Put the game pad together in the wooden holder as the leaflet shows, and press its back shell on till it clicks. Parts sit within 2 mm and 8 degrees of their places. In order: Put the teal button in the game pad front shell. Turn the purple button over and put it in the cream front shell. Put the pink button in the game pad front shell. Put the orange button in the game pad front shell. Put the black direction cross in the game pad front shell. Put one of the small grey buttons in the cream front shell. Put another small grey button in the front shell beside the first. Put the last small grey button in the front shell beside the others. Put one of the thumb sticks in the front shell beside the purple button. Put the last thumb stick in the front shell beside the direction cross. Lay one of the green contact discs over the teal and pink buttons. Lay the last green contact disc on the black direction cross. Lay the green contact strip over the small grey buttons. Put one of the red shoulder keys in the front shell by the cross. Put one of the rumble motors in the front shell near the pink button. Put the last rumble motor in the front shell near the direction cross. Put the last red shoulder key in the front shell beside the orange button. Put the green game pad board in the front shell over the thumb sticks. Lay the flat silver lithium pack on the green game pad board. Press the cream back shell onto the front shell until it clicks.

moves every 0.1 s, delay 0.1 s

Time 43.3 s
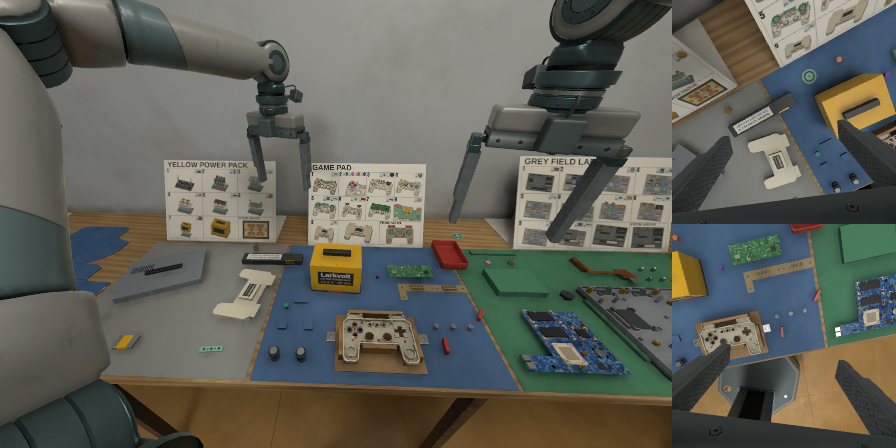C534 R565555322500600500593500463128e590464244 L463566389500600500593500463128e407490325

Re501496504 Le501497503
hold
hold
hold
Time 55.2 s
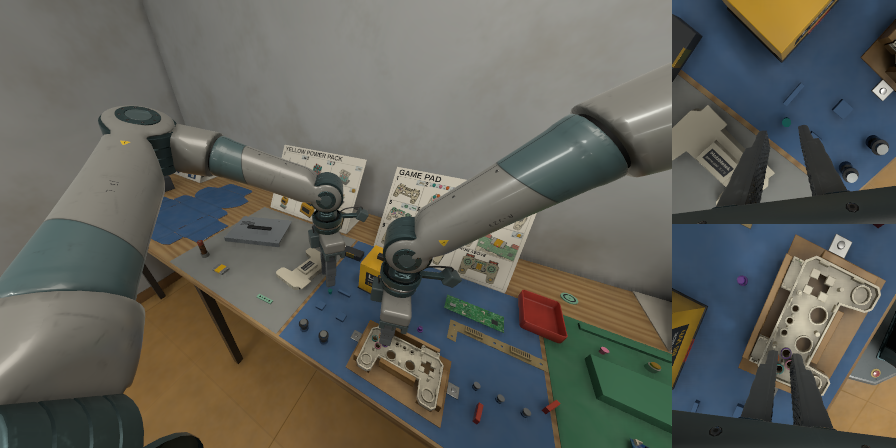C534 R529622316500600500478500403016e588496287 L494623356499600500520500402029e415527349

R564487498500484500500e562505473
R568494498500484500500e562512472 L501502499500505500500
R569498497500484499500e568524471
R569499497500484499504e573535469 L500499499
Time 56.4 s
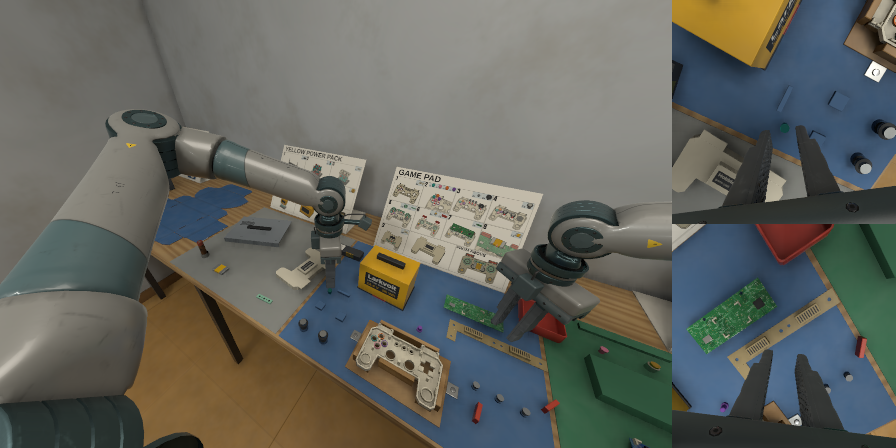C534 R596617316499600500533501406028e647522250 L494624356499600501506501400030e415528350

R569500498500483499500
R568499498500483499500
R568499499500484499500
R568499499500484499500e512514477
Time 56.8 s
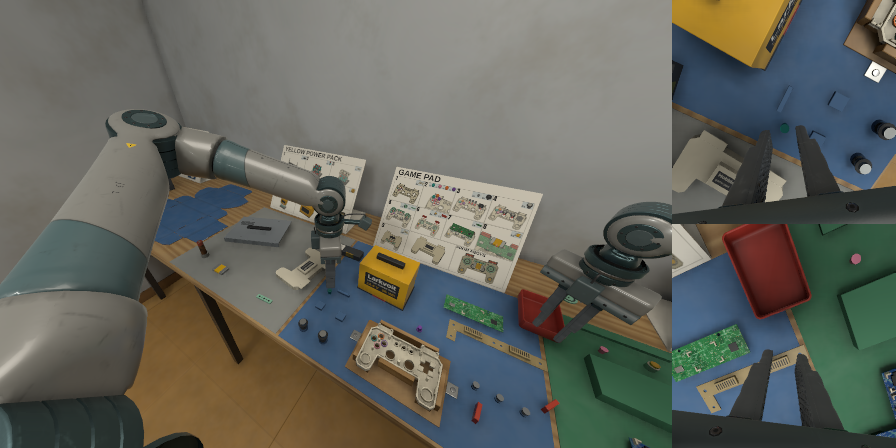C534 R619617315499600500551500414028e653528239 L494624356499600501506501400030e415528350

R568500499500484499500e509512482
R567502499501484499500e507511486
R562508499501485499500
R554513499500486499500
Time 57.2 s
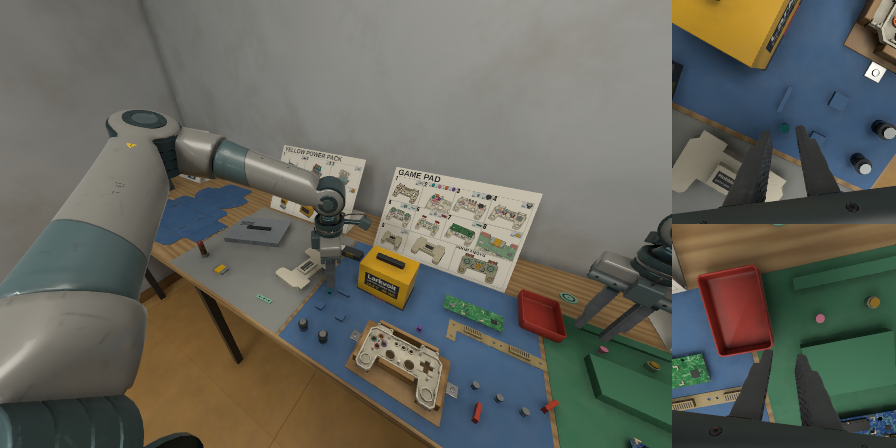C534 R642618315499600500566501425028e656532232 L494624356499600501506501400030e415528350

R538517499500489499500
R521516499500492499500
R508511500
hold
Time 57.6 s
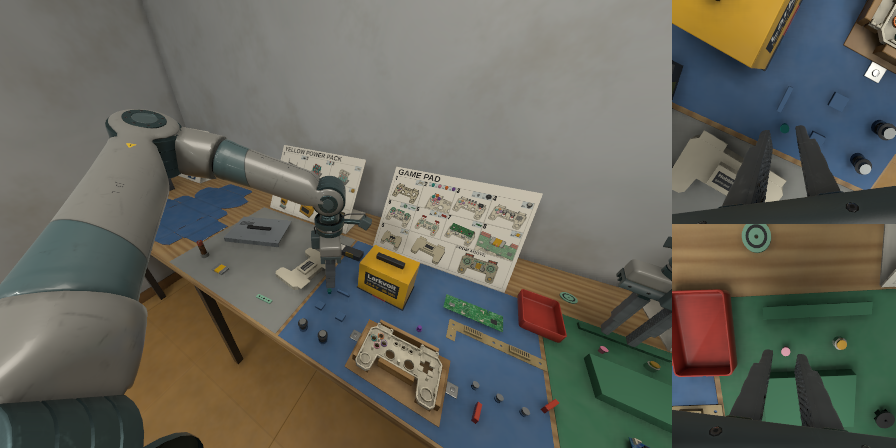C534 R654624315499600500575501434028e657536232 L494624356499600501506501400030e414528350

hold
R499499499
hold
R499499499
hold
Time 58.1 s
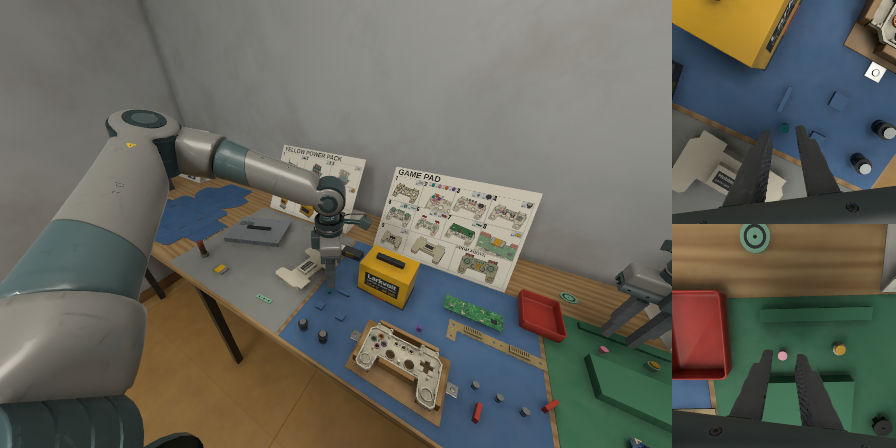C534 R655624315499600500575500434028e657537232 L494624356499600501506501400030e415528350

hold
R498499500 L497500500
R497499500
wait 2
L499499499
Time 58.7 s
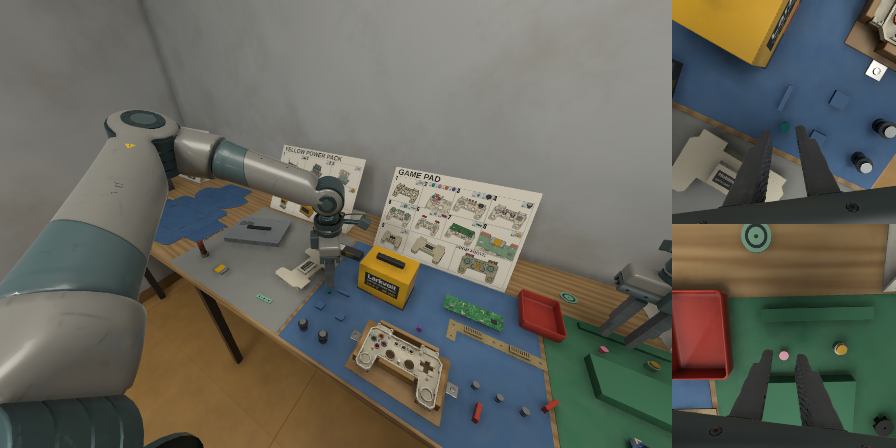C534 R654624315499600500575500434028e657537232 L494624357499600501506501400030e414528350

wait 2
L500503499
L501508499
L502517499
L502523499
L501523499
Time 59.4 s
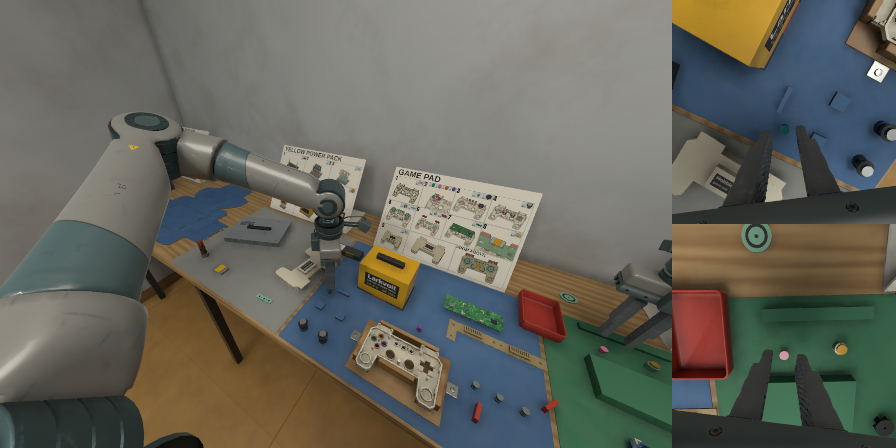C534 R654624315499600500575500434028e657537232 L494628356499600500506501400030e415531351

L500519499500500499488
L499511499
L499506499
hold
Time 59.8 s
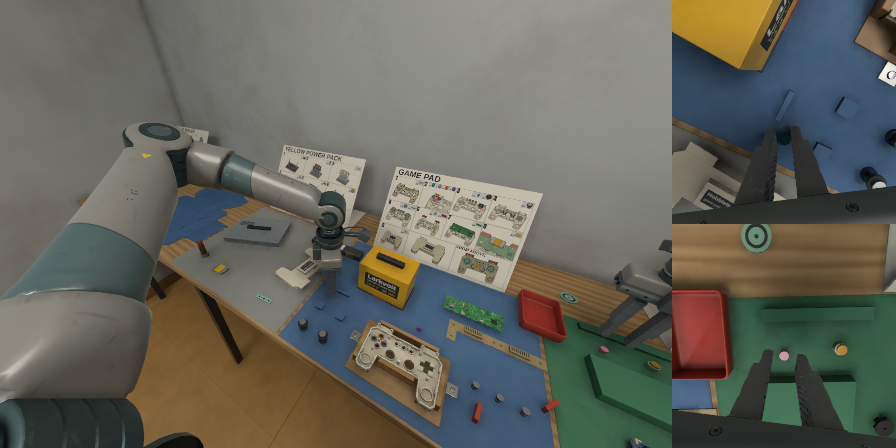C534 R654624315499600500575500434028e657537232 L495634356500600500506500400018e416534352

hold
hold
L499500500500500500493
hold
hold
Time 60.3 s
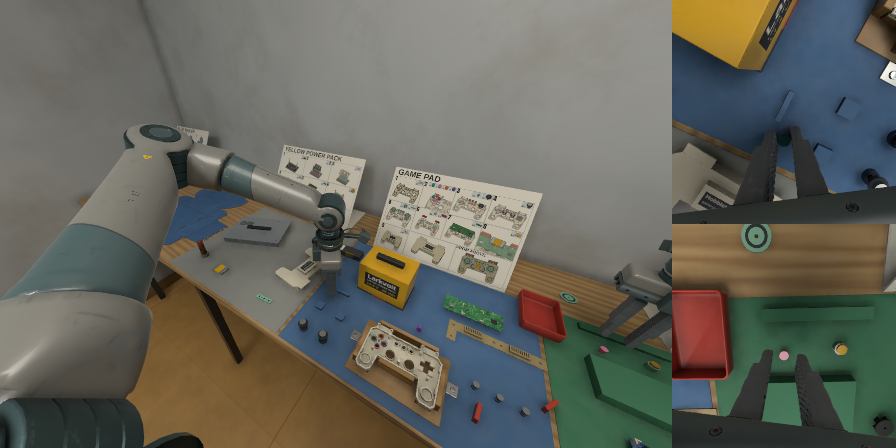C534 R654624315499600500575501434028e657537232 L495634356500600500506500400012e416534352

hold
L499496499
L499490499
L501480496500503500500e501486497
L505468491500507500500
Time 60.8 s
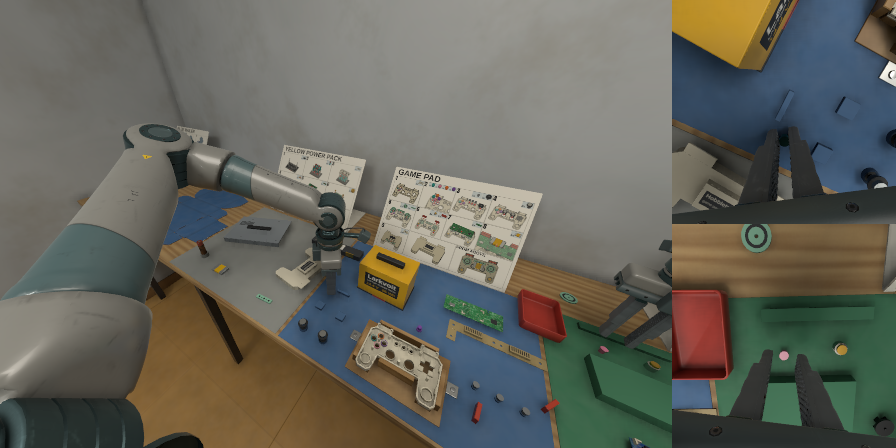C534 R654624315499600500575500434028e657537232 L495632356500600500506500400012e416533351

L512463480500512500500
L522465467500515500500
L530475456500517500500
L535485450500518501500
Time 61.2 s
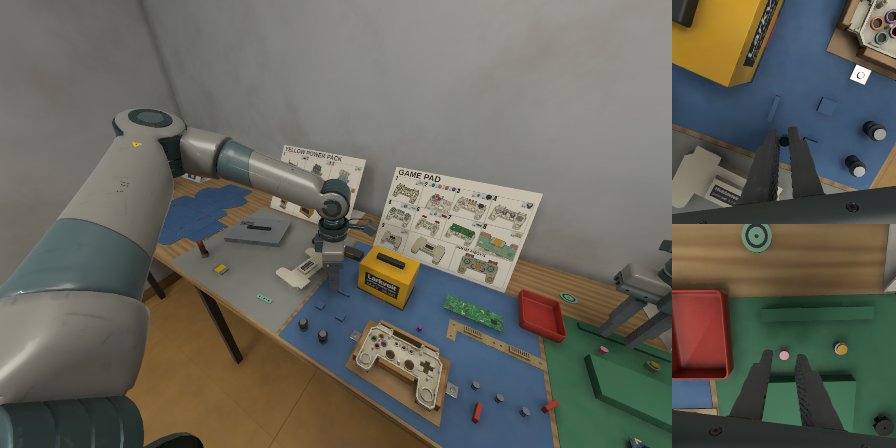C534 R654624315499600500575500434028e657537232 L500622349500600501493501400012e421525350

L537494447500518500500e550489505
L537499445499518500500e555491504
L536503446499517500500
L534506449499517500500
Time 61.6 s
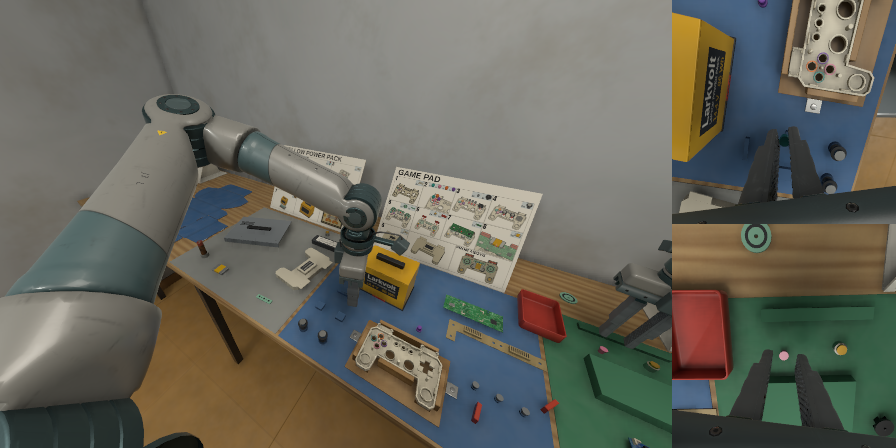C534 R654625315499600500575500434028e657537232 L512620332499600501472501404012e438522352

L528511459499514499500
L518515473499510499500
L508515486500506499500
L502512494
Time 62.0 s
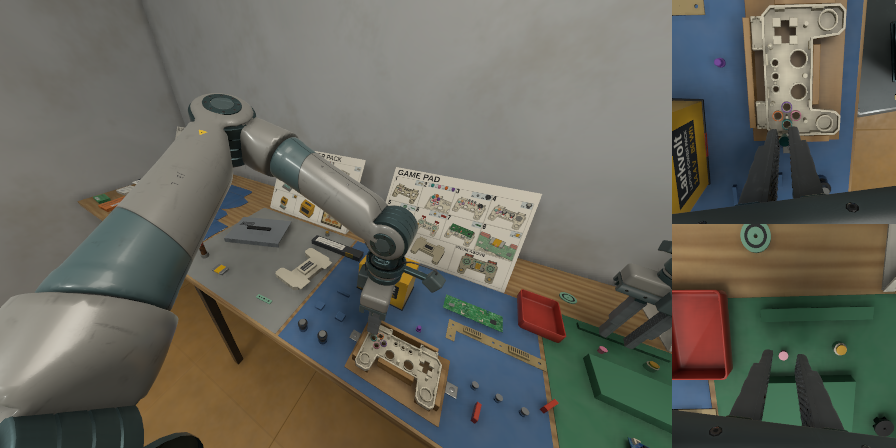C534 R654625316499600500575501434028e657537233 L521624319499600500458500409012e451524353

hold
hold
hold
L499500500
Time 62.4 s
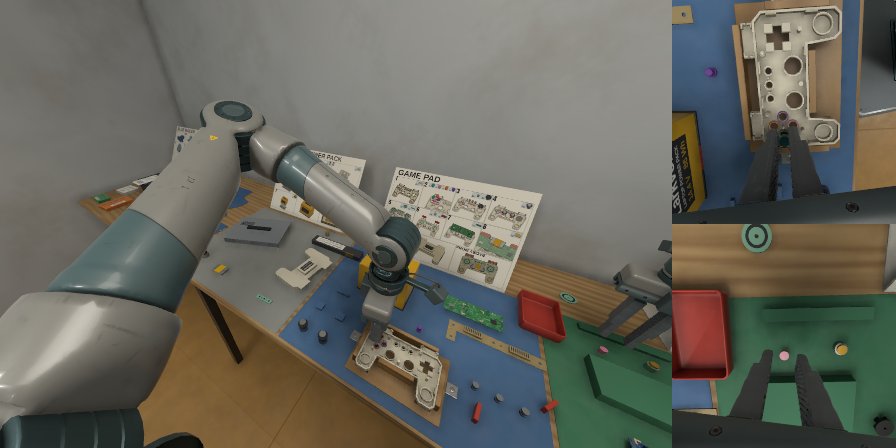C534 R654625315499600500575501434028e657537232 L522626318500600501456501410012e452525353

hold
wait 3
L499501499
L499504499
L499506499
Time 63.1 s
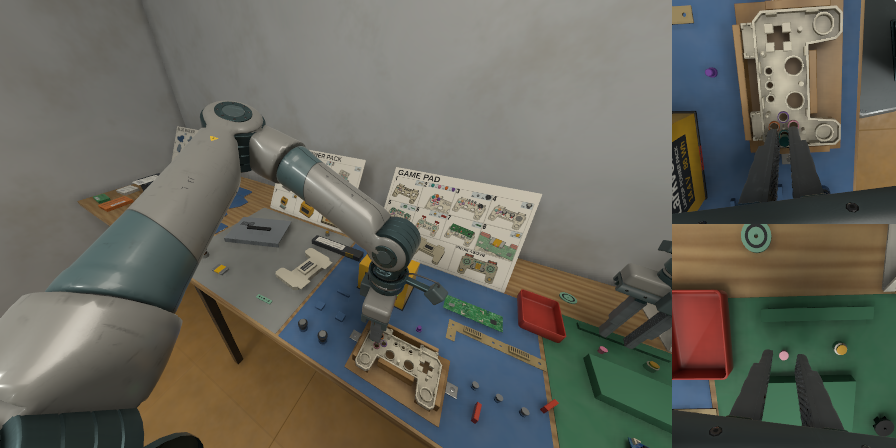C534 R654625315499600500575501434028e657537232 L522627318500600501456501410012e452526353

L499507499
L499506500
L499506500500500500500
L499507500
